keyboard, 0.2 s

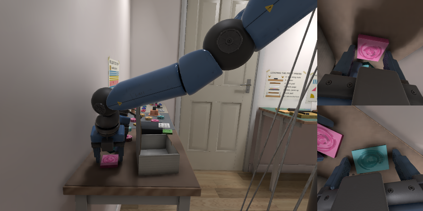R -177 279 649, -22 95 -22, -72 0 69, 94. L -154 277 542, -8 91 40, -98 0 -19, 63. Base. Camera 1077, 1 17 99, 100 -4 0

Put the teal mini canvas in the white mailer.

R> x26 L> x14
